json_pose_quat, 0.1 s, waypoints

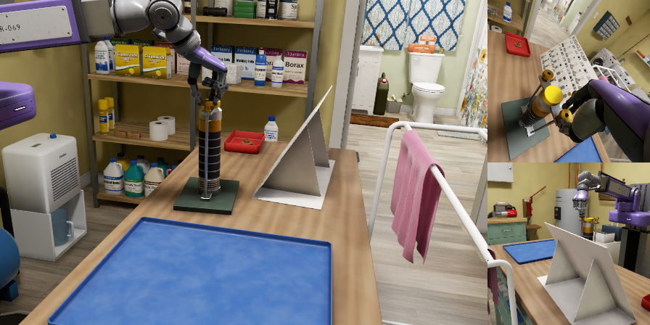R 629 162 285, -1 0 -100, 74 67 -1, 19, tips 16 31 122, 24 64 123, 6 65 123, -8 29 72, -16 31 62. Base. Camera 908 -838 503, -17 92 -34, 98 19 5
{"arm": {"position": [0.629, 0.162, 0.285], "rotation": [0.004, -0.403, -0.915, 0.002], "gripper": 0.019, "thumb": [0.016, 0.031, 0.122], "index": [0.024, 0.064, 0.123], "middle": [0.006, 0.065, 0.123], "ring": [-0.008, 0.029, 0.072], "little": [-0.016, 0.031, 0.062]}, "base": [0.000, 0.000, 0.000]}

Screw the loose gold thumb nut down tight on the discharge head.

{"arm": {"position": [0.630, 0.162, 0.286], "rotation": [0.002, -0.615, -0.789, 0.002], "gripper": 0.005, "thumb": [0.018, 0.051, 0.114], "index": [0.023, 0.056, 0.121], "middle": [0.006, 0.055, 0.119], "ring": [-0.008, 0.029, 0.069], "little": [-0.016, 0.030, 0.060]}, "base": [0.000, 0.000, 0.001]}
